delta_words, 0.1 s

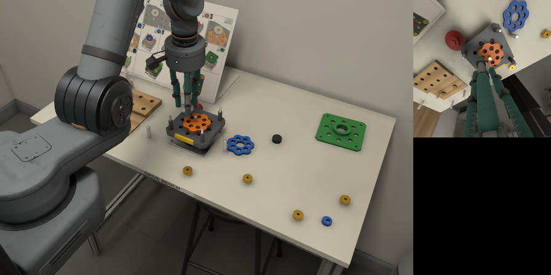R -54 665 835, -1 100 0, 93 1 -37, 35. Base. Camera 781, 0 69 73, 100 0 0

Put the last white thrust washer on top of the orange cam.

R right 22 down 10 near 12 tipaway 0 close 5
